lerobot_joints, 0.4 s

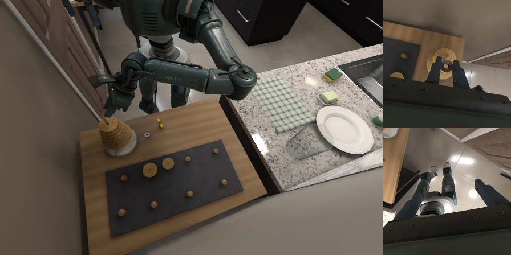R joints -15 134 55 138 -39 77 -110, 234 -169 364, 0 0 -100, 0 -100 0, 110. L joints 83 53 -80 122 71 -61 -151, 475 107 251, 45 -42 -79, -68 -73 0, 23. Torso joints 492. Base. Camera 647 490 758, -45 -17 -88, -47 88 7
{"right_j1.pos": -15.1, "right_j2.pos": 133.6, "right_j3.pos": 54.8, "right_j4.pos": 138.4, "right_j5.pos": -39.1, "right_j6.pos": 77.4, "right_j7.pos": -110.1, "right_grip.pos": 100, "left_j1.pos": 83.0, "left_j2.pos": 52.9, "left_j3.pos": -80.4, "left_j4.pos": 121.6, "left_j5.pos": 70.9, "left_j6.pos": -61.4, "left_j7.pos": -151.1, "left_grip.pos": 21, "t1.pos": 492.1, "forward.pos": 0.0, "left.pos": 0.0, "turn_left.pos": 0.0}

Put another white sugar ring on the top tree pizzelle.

{"right_j1.pos": -15.0, "right_j2.pos": 133.6, "right_j3.pos": 54.8, "right_j4.pos": 138.4, "right_j5.pos": -39.1, "right_j6.pos": 77.4, "right_j7.pos": -110.0, "right_grip.pos": 100, "left_j1.pos": 83.0, "left_j2.pos": 49.2, "left_j3.pos": -80.7, "left_j4.pos": 118.0, "left_j5.pos": 70.2, "left_j6.pos": -61.5, "left_j7.pos": -151.1, "left_grip.pos": 18, "t1.pos": 492.1, "forward.pos": -0.1, "left.pos": -0.1, "turn_left.pos": 0.0}
